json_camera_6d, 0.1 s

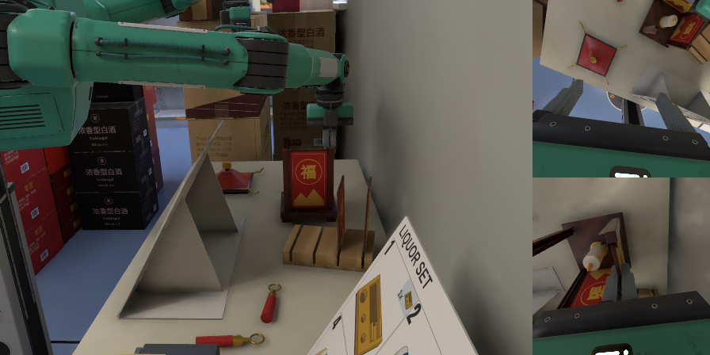R 160 -65 1200, 4 94 35, 100 -2 -6, 3. L -67 -316 1232, 4 94 35, 20 33 -92, 110. Base. Camera 528, -4 -94 -35
{"right": {"position": [0.160, -0.065, 1.200], "rotation": [0.052, -0.349, 0.936, 0.998, -0.018, -0.062], "gripper": 0.003}, "left": {"position": [-0.067, -0.316, 1.232], "rotation": [0.979, -0.106, 0.177, 0.202, 0.332, -0.921], "gripper": 0.110}, "base": [0.000, 0.000, 0.000]}

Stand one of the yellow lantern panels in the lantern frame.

{"right": {"position": [0.160, -0.064, 1.202], "rotation": [0.052, -0.346, 0.937, 0.998, -0.014, -0.061], "gripper": 0.000}, "left": {"position": [-0.067, -0.316, 1.232], "rotation": [0.979, -0.104, 0.177, 0.202, 0.331, -0.922], "gripper": 0.110}, "base": [0.000, 0.000, 0.000]}
